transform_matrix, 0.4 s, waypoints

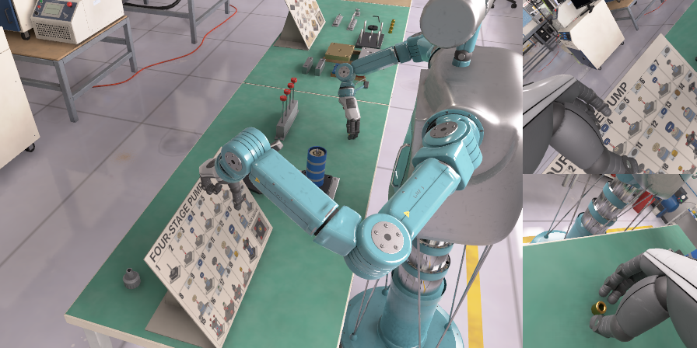R 319 -410 821, 0 0 -100, -39 92 0, 26, tips 15 26 124, 24 67 125, 7 68 125. L 506 386 1108, -5 -13 -99, -94 34 0, 44, tips 15 -6 124, 15 -87 125, 6 -44 74. Base. Camera 191 1106 1783, 24 -75 -62, -95 -30 0
right matrix: -0.919 -0.394 -0.004 0.319 -0.394 0.919 0.002 -0.410 0.003 0.003 -1.000 0.821; gripper: 0.026; thumb: 0.015 0.026 0.124; index: 0.024 0.067 0.125; middle: 0.007 0.068 0.125
left matrix: -0.339 -0.940 -0.051 0.506 -0.931 0.343 -0.130 0.386 0.139 0.003 -0.990 1.108; gripper: 0.044; thumb: 0.015 -0.006 0.124; index: 0.015 -0.087 0.125; middle: 0.006 -0.044 0.074
base: 0.000 0.000 0.000

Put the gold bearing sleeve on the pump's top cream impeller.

right matrix: -0.919 -0.393 -0.001 0.319 -0.393 0.919 -0.002 -0.410 0.002 -0.001 -1.000 0.815; gripper: 0.024; thumb: 0.015 0.028 0.124; index: 0.024 0.065 0.125; middle: 0.007 0.066 0.125
left matrix: -0.339 -0.940 -0.051 0.505 -0.930 0.343 -0.130 0.386 0.139 0.003 -0.990 1.108; middle: 0.006 -0.043 0.074
